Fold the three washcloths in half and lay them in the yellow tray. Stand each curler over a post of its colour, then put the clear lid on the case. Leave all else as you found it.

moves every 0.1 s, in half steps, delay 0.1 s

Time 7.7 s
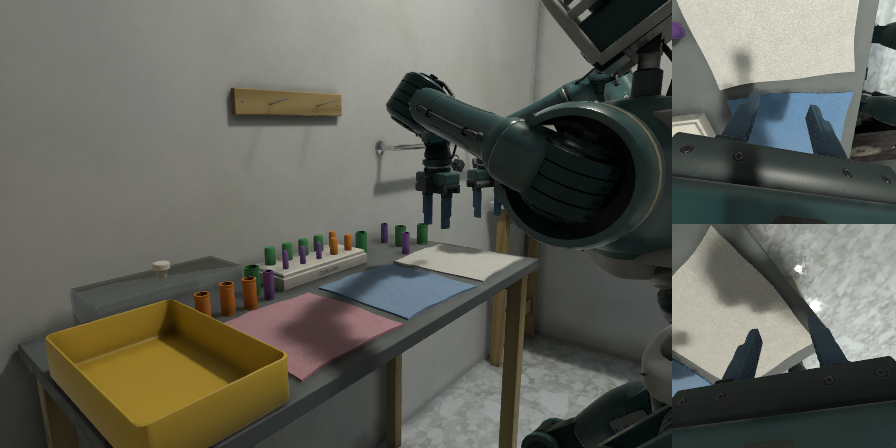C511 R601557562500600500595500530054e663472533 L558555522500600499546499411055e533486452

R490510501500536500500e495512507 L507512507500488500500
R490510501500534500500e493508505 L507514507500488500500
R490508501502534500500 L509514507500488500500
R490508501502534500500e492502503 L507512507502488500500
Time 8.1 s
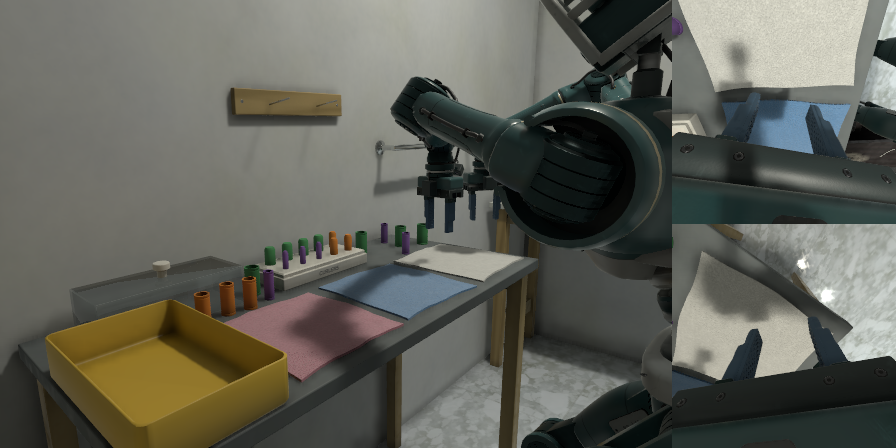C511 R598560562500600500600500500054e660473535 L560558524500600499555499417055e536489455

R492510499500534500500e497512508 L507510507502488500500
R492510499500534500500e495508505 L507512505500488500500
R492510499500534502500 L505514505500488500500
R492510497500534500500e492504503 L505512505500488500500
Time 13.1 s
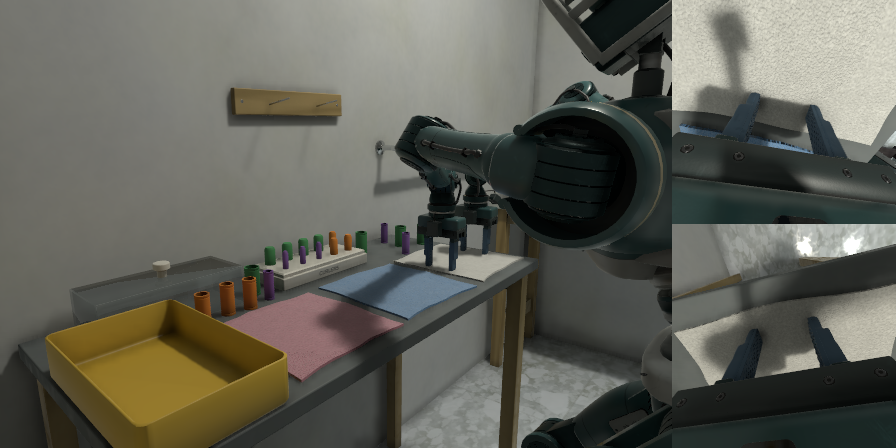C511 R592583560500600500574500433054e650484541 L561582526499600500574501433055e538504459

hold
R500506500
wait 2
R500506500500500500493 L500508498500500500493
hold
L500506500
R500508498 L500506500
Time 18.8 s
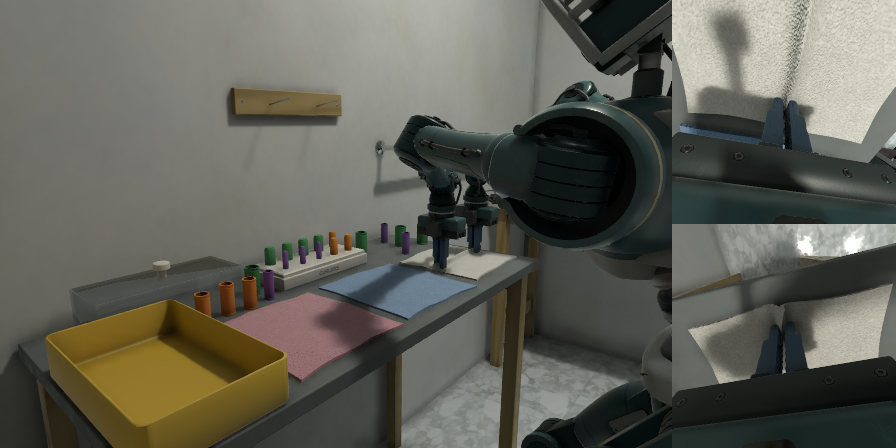C511 R592583560500600500574501433004e650483541 L561582526499600501574501433004e537504459

hold
hold
R500506502
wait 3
R500498502 L500500500498502498500
R500492502498500500500 L500494500
R500484502 L500484500498502500500
R498474500 L500474500
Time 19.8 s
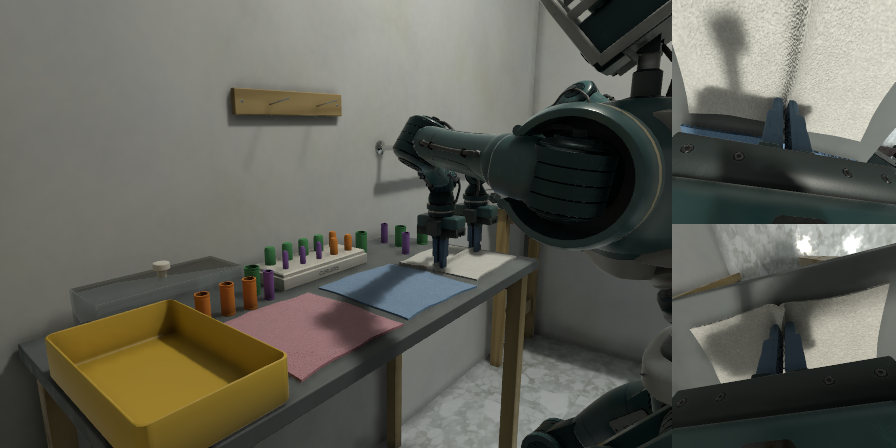C511 R592581560500600499574500433004e650483541 L561581527500600500574500433004e537504459

R498466500 L500468500
R500462500 L498464500
R500458500 L498456500
R500454500 L500452500
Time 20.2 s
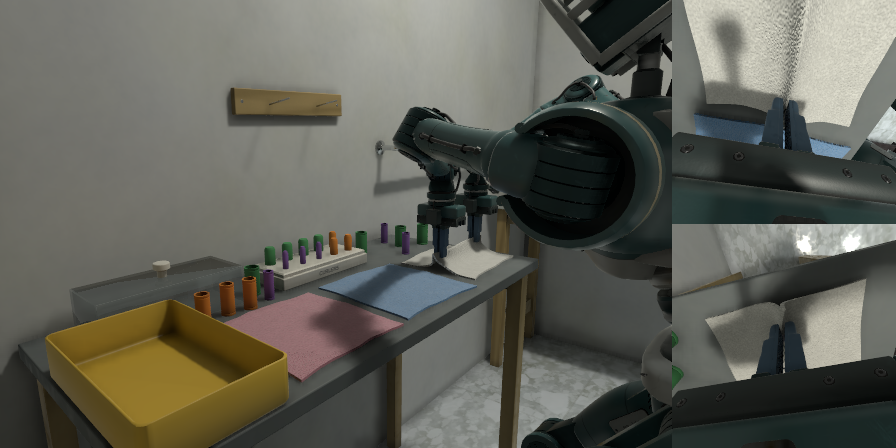C511 R592572560500600500574500433004e653479539 L561572526500600500573500432004e536499458

R498452500 L498452500
R498452498 L498452500
R500454498 L498454500
R500454498e513488491 L498454498
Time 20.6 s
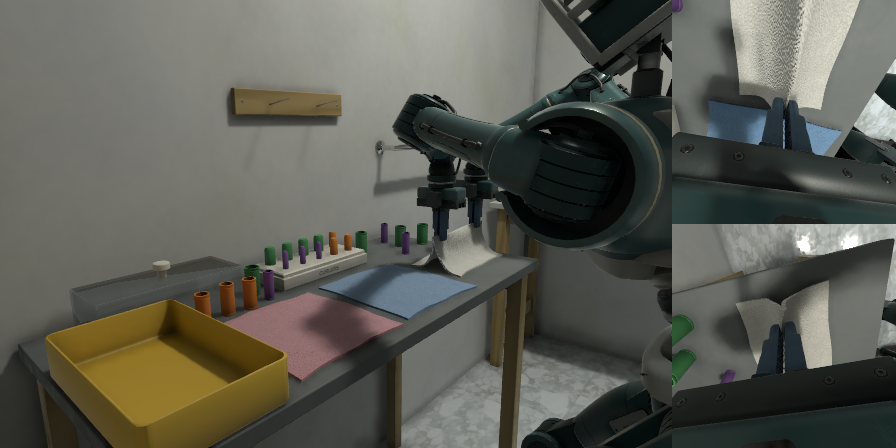C511 R592563560500600500574500433004e655476537 L561563526500600500573500432004e536495457

R498456498e513492493 L498456496
R496458498e512496497 L498458498
R498460496e514502500 L498462496
R498462496500502500500e512498497 L498462496
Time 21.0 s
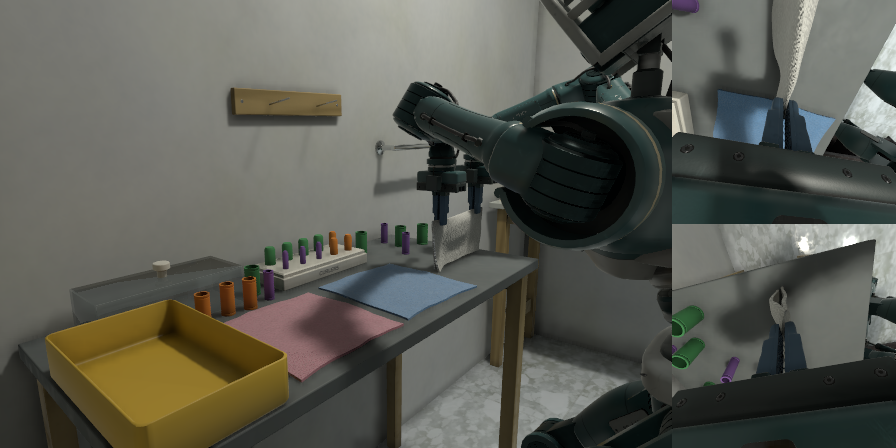C511 R592553560500600500574500433004e658474535 L560553526500600500573500432004e536490455

R497464494e505492495 L497464494
R497466494 L495464493
R497468492 L497468492
R495470491 L497470492
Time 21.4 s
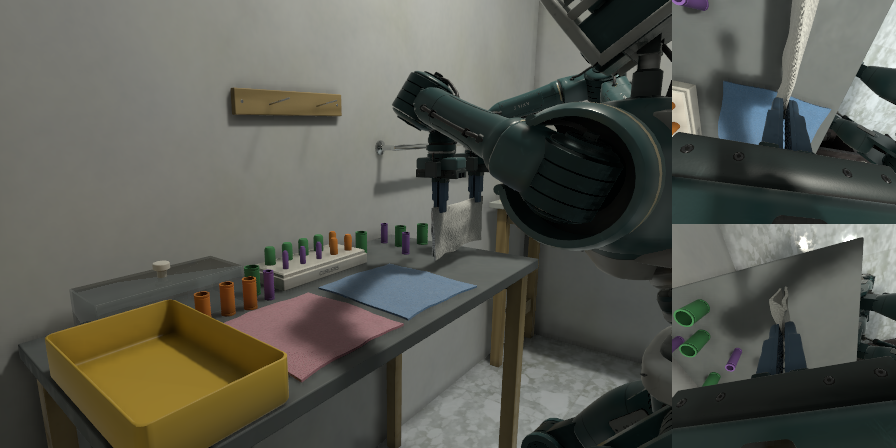C511 R591544558500600500574500432004e660471534 L560544524500600500573500432004e536485453

R495472489 L495472489
R495474487 L495476487
R495480487 L495480487
R497484490 L497484490
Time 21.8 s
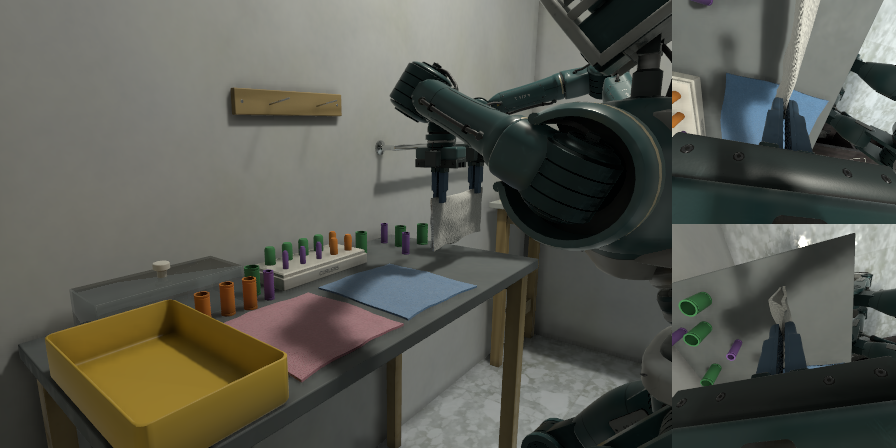C511 R590539555500600500574500432004e660469532 L559539521500600500573500432004e534481451

R497486492 L497486492
R497490492 L497490494
R497494494e502504504 L497492494
R498496496e503510506 L499496494
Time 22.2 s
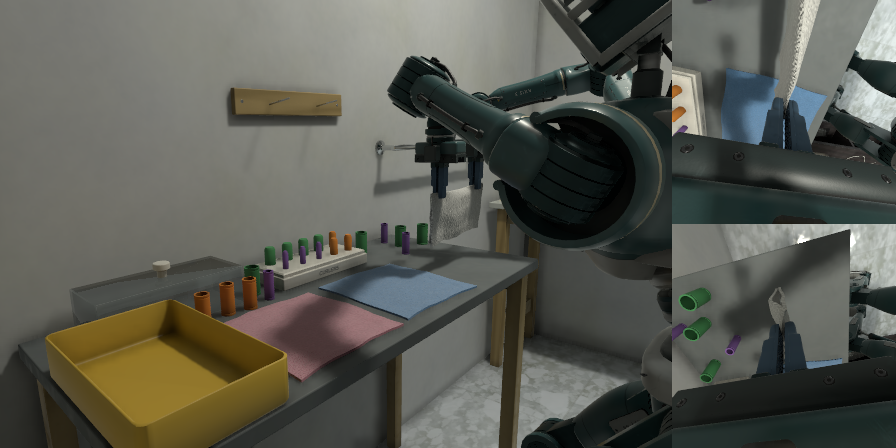C511 R589536554500600500574500432004e660468532 L558536520500600500573500432004e533480449

Re502508504 L500498498
hold
hold
hold
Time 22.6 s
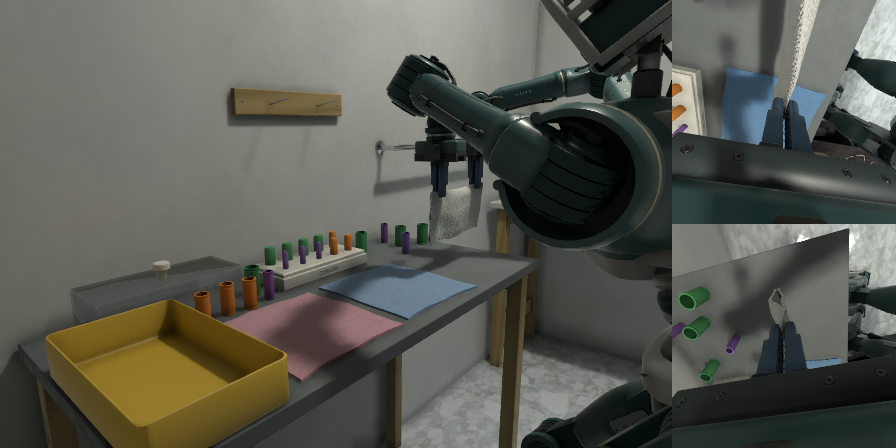C511 R589536553500600500574500432004e661469532 L558536520500600500573500432004e533480449

hold
hold
B500500506
B500500517
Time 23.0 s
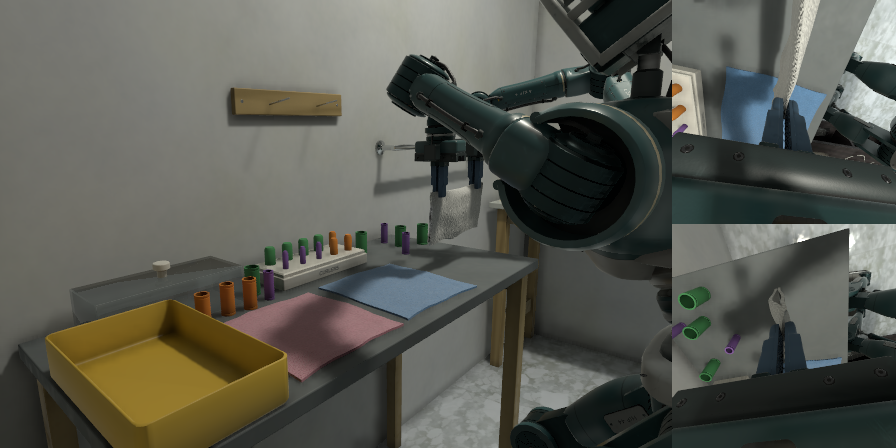C511 R589536553500600500574500433004e660469532 L558536519500600500574500433004e533480448

B500500529
B500500541
B500500552
B500500561
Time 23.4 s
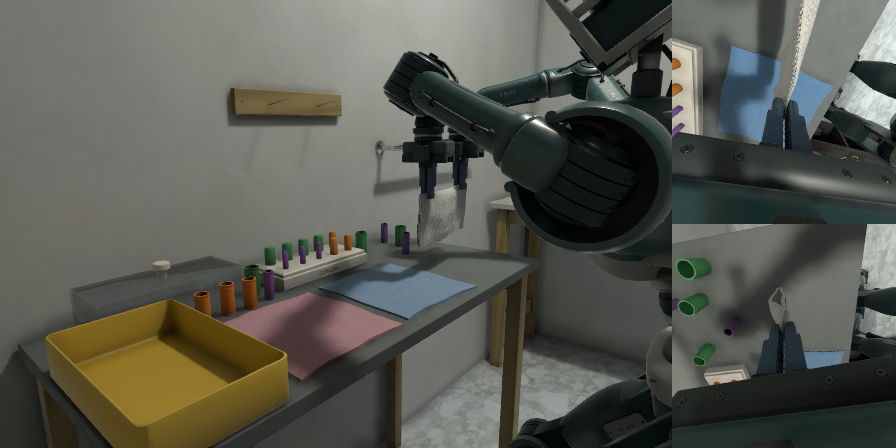C511 R573536549500600500582500442004e646469537 L546536511500600500581500442004e530480438

B500500567
B500500572
B500500574
B500500575
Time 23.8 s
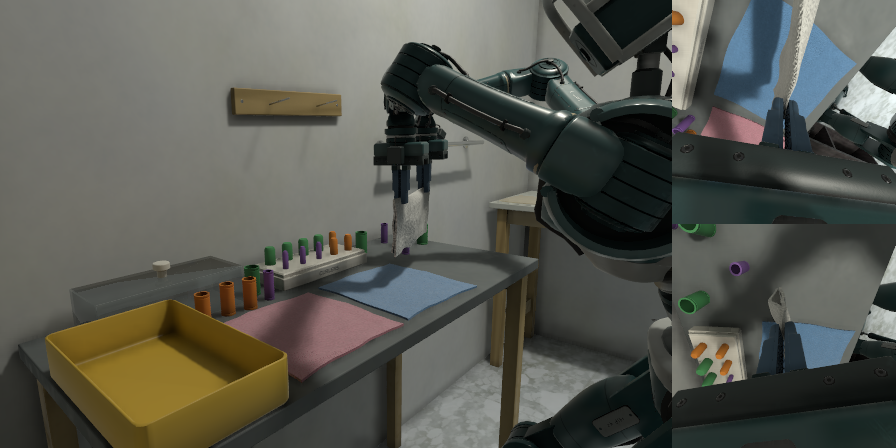C511 R549536538500600500591500458004e627469539 L530536496500600500591500458004e528480423

B500500573
B500500568
B500500562
R500500500 B500500554
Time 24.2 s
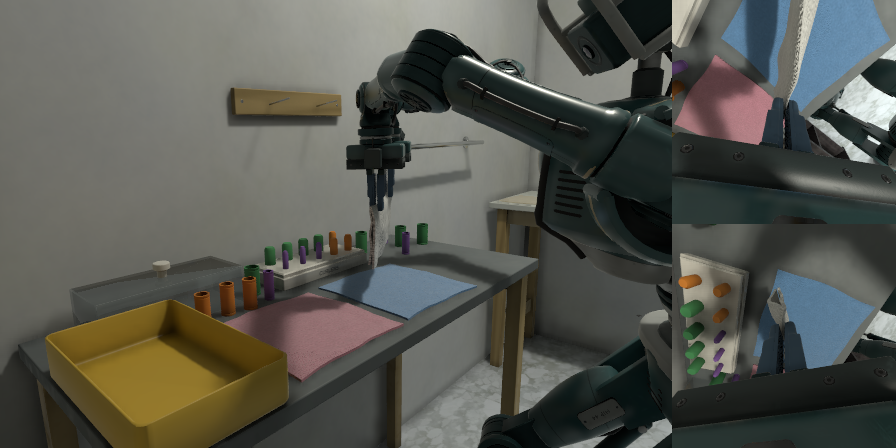C511 R523536518500600500598500481004e595469537 L515536472500600500598500481004e530480399

B500500544
B500500533
L500500500 B500500521
B501500510
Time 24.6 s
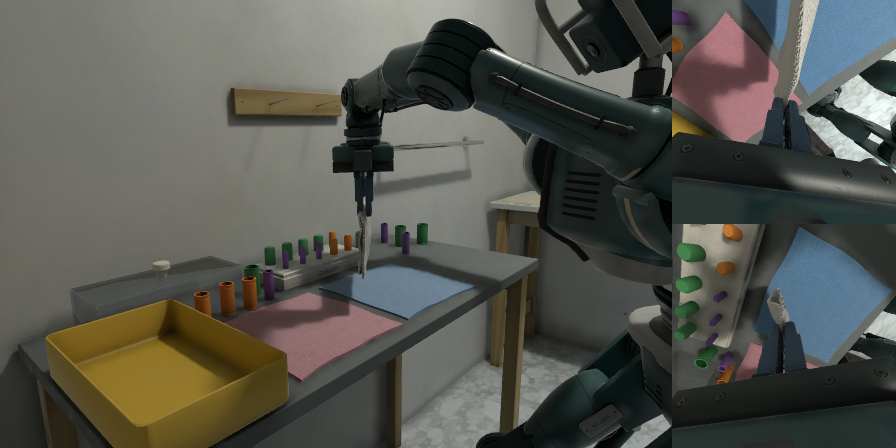C511 R513536507500600500600500492004e582469534 L510536461500600500600500492004e533480390

B505502510
R500500500 B514505523
B524509541
L494502497500498498500 B532513555
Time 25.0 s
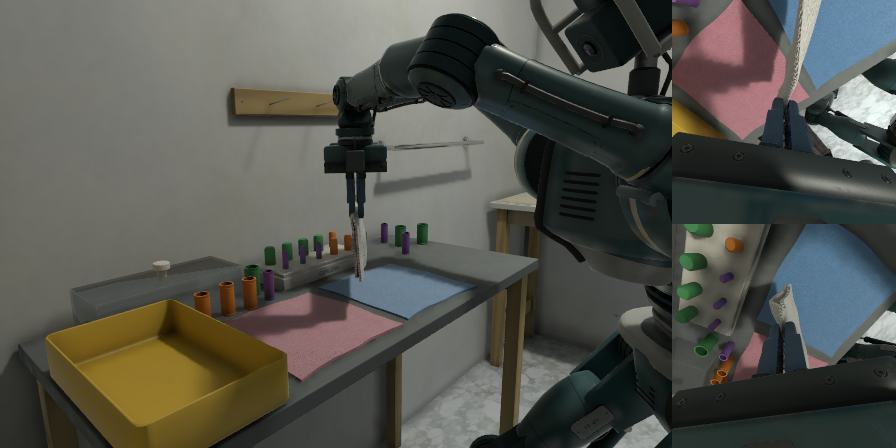C511 R505536501500600500600500497004e576469532 L504536455500600500600500497004e532480386

B537515563
B538516565
B535515561
B530512553
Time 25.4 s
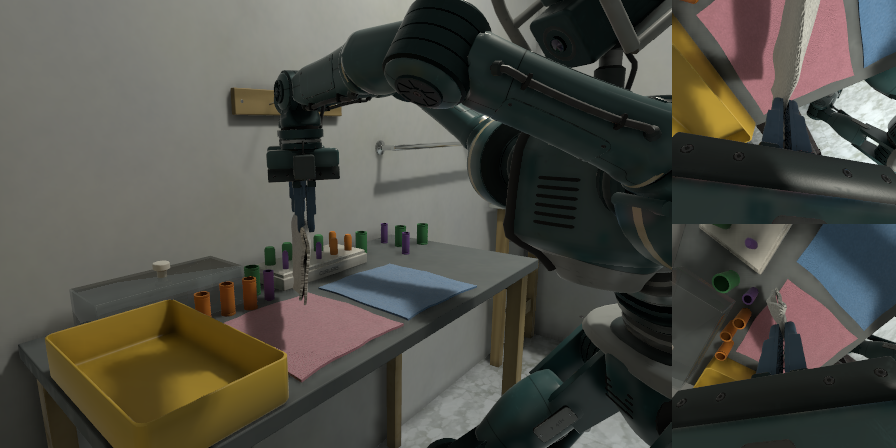C511 R472536468500600500598500518004e532469513 L480536423501600500598499519004e522480361

L504498500 B523509540
B513505523
hold
hold
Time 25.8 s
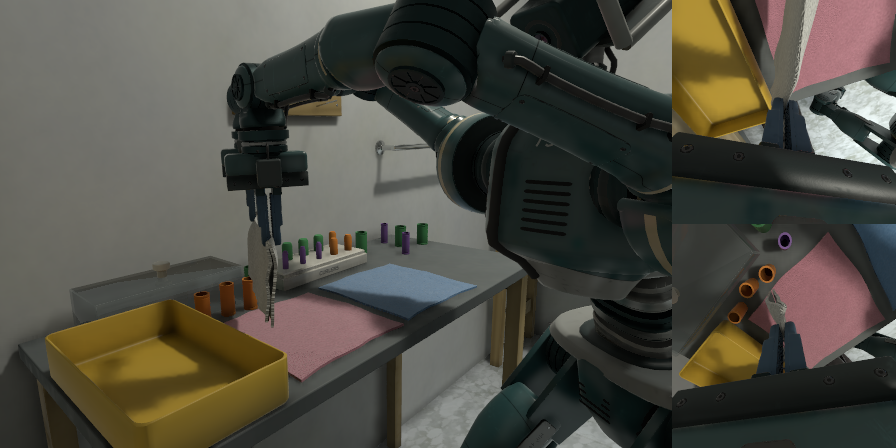C511 R461536454500600500596500526004e517469504 L473536410501600500596499526004e520480351

hold
hold
hold
hold
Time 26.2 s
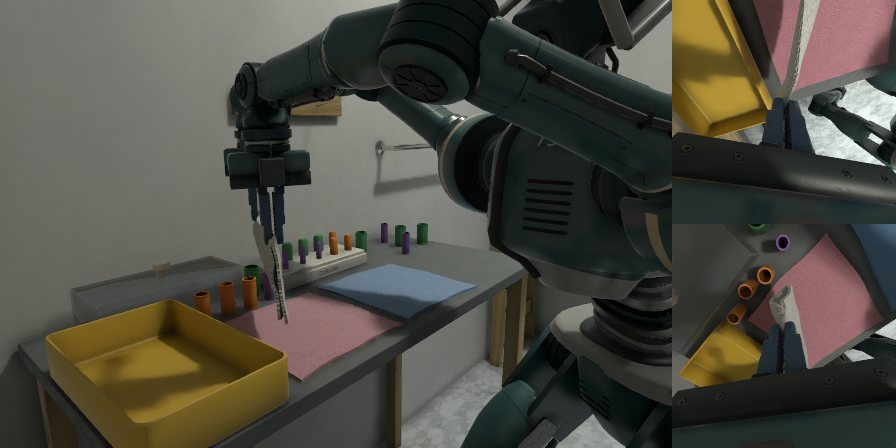C511 R462536455500600500597500526004e518469504 L474536411501600500597499526004e520480352

hold
hold
hold
hold
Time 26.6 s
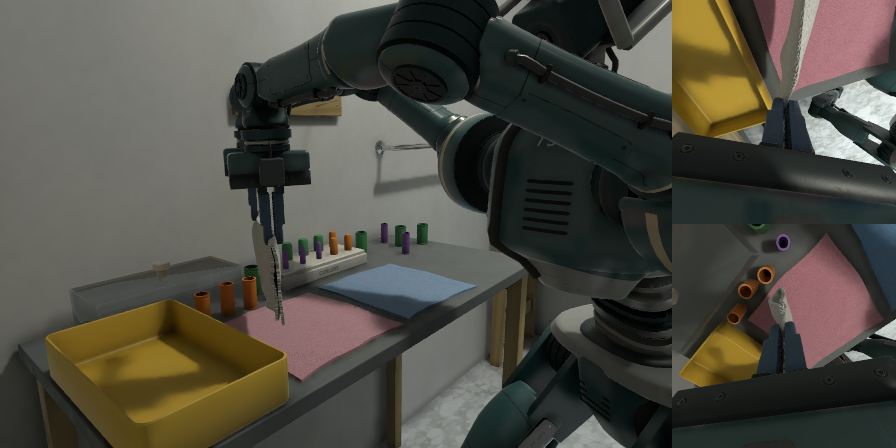C511 R462536455500600500597500526004e518469504 L474536411501600500597499526004e520480352

hold
hold
hold
hold
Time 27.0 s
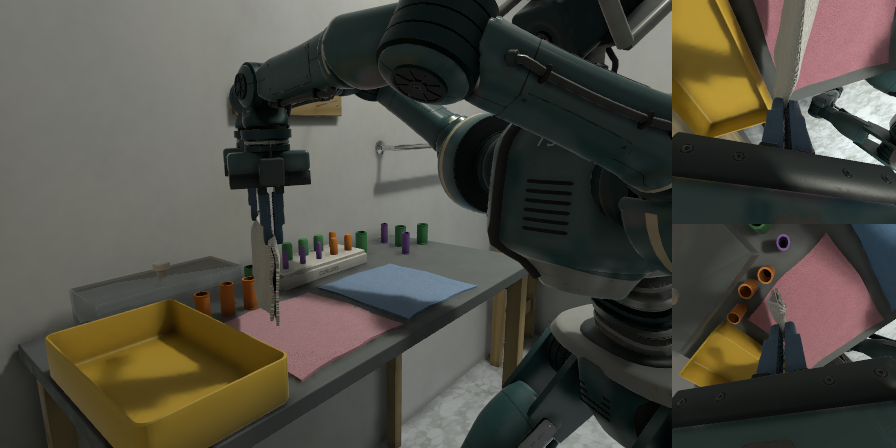C511 R462536455500600500597500526004e518469504 L474536411501600500597499526004e520480352

hold
hold
hold
hold
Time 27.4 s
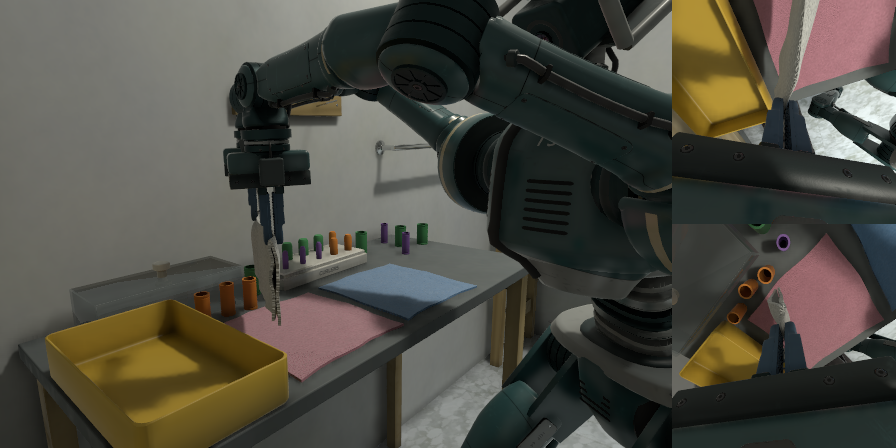C511 R462536455500600500597500526004e518469504 L474536411501600500597499526004e520480352

hold
hold
hold
hold
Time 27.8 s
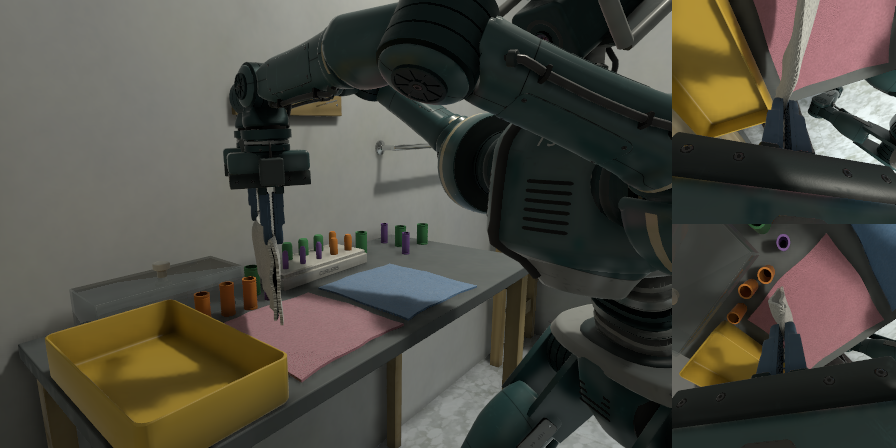C511 R462536455500600500597500526004e518469504 L474536411501600500597499526004e520480352

hold
hold
hold
hold
